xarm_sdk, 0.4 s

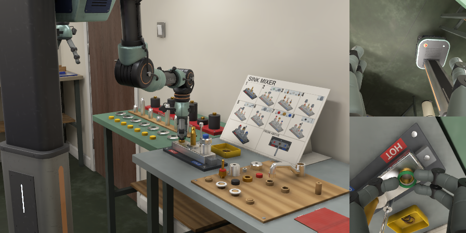R 422 -210 50, 0 0 -100, 89 46 0, 20, tips 0 -21 130, 12 16 131, -12 16 131. L 411 362 322, 0 0 -100, 0 -100 0, 126, tips 0 75 145, 12 -74 147, -12 -74 147. Base. Camera -973 -981 531, 84 48 -24, 50 -87 0
right.set_servo_cartesian([421.7, -209.8, 49.6, -179.9, -0.1, 117.6])
right.set_gripper_position(133)
right.move_thumb(0.0, -20.7, 130.0)
right.move_index(11.5, 16.1, 130.6)
right.move_middle(-11.5, 16.1, 130.6)
left.set_servo_cartesian([411.1, 362.5, 322.0, 180.0, 0.2, 0.0])
left.set_gripper_position(850)
left.move_thumb(0.0, 75.2, 145.4)
left.move_index(11.5, -74.1, 146.5)
left.move_middle(-11.5, -74.1, 146.5)
base.move(0.0, 0.0, 0.0)

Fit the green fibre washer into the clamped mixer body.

right.set_servo_cartesian([420.6, -209.4, 43.5, -179.9, -0.1, 117.6])
right.set_gripper_position(32)
right.move_thumb(0.0, -13.0, 126.3)
right.move_index(11.5, 10.1, 127.7)
right.move_middle(-11.5, 10.2, 128.2)
left.set_servo_cartesian([410.8, 362.3, 322.1, 180.0, 0.1, 0.0])
base.move(-0.1, -0.2, 0.0)
